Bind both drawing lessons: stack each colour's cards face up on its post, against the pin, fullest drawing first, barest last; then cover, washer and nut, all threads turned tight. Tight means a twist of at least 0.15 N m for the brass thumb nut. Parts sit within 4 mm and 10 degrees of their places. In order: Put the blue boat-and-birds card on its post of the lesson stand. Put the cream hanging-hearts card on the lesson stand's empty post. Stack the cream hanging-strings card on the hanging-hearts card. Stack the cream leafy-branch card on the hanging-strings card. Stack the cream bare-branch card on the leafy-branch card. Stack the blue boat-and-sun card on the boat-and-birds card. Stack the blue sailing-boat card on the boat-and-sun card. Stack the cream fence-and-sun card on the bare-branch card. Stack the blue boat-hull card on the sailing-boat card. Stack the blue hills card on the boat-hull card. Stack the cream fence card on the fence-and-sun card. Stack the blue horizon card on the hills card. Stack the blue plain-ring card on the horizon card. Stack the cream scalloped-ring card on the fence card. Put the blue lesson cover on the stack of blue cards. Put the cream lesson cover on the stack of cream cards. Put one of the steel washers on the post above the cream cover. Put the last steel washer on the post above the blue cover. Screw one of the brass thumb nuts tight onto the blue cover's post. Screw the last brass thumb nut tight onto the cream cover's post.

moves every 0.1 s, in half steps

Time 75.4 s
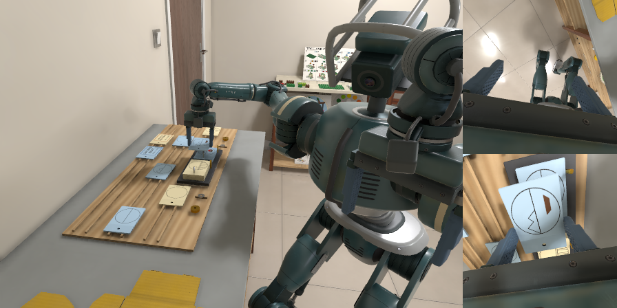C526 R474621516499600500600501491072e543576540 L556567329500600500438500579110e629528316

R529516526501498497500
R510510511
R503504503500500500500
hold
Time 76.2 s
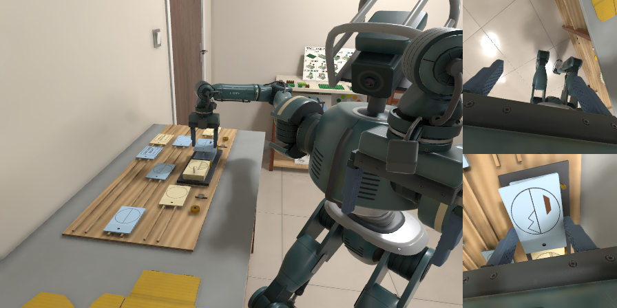C526 R476623518500600500600500491073e548576540 L556567328500600500438500579110e629528316

R501508502
R500516500
R500522500e500510500
R500526500
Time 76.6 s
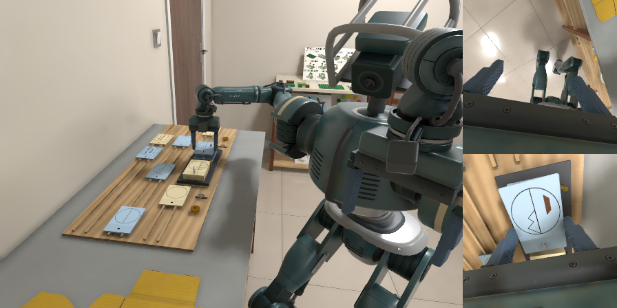C526 R476627518500600500600500491073e548577540 L556567328500600500438500579110e629528316

R500524500
R502526499502506499500
R502516499500510500500
R502506499
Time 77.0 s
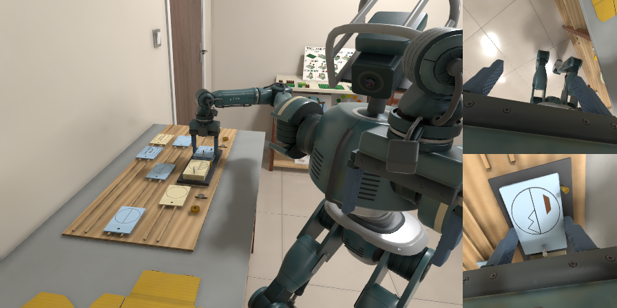C526 R477630518500600500599500487073e548577540 L556567328500600500438500579110e629528316

R500506500
hold
hold
R500504500498502501511
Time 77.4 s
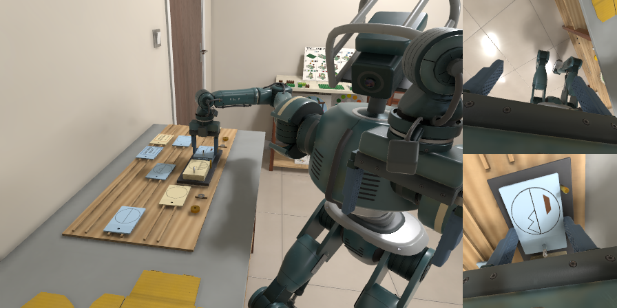C526 R477631518500600500599500487073e548577540 L556567328500600500438500579110e629528316

hold
R500502500498500501500
hold
R500496500
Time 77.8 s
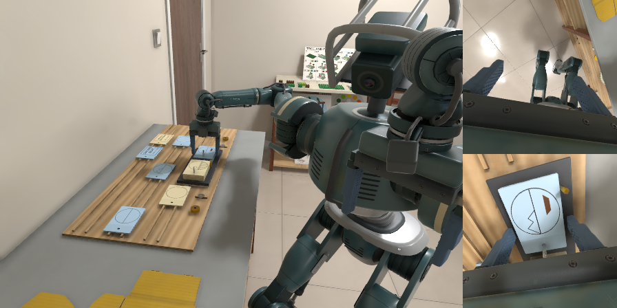C526 R477631518500600500599500487084e548577540 L556567328500600500438500579110e629528316

R500482500
R495464498
R476452481e463496499
R454452462e437500497
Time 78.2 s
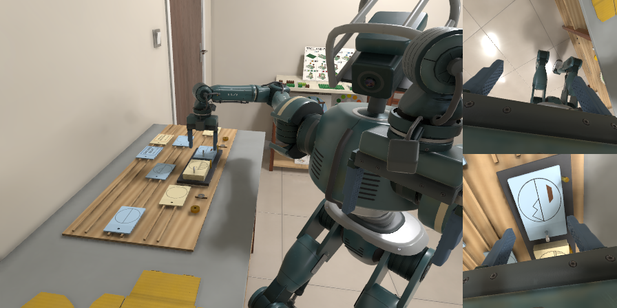C526 R473623515499600500599501487084e546577540 L556567329500600500438500579110e629528316

R436464447500502500500
R427480440
R421492435
R421498435500502500500
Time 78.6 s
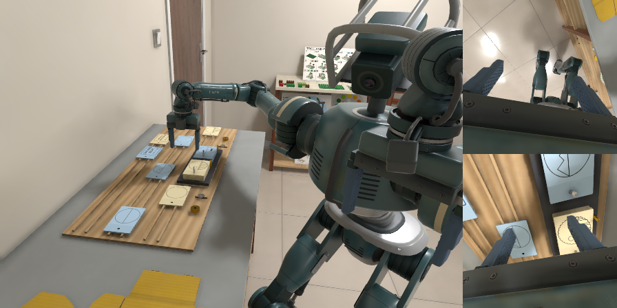C526 R457619502500600500599500486084e526575537 L556567329500600500438500579110e629528316

R421504435
R422514437
R432528444
R446540456501502502500
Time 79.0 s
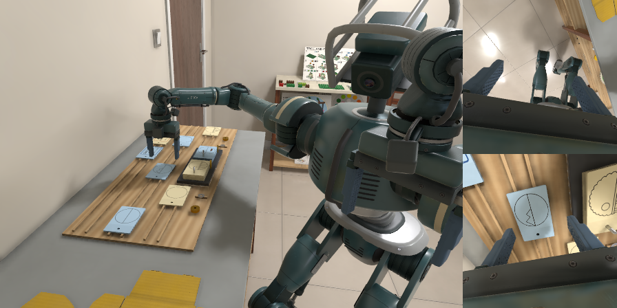C526 R441624490500600500599500485084e507576529 L556567328500600500438500579110e629528316

R470542475
R488536490
R497520499
hold
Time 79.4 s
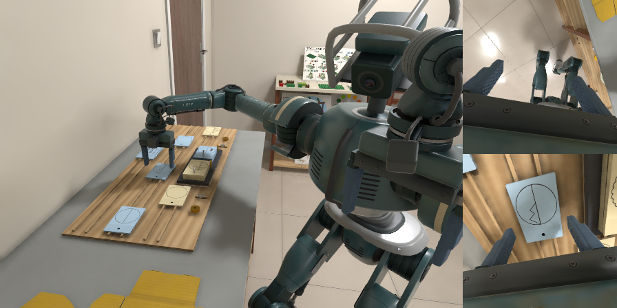C526 R439630487500600500599500484084e503577526 L556567329500600500438500579110e629528316

hold
hold
R500516500
R498532501
R498534501
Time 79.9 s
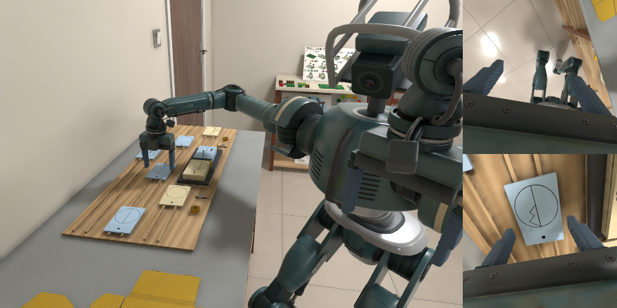C526 R438633487499600500599501484084e503577526 L556567328500600500438500579110e629528316

R500528500
R502516499
hold
hold
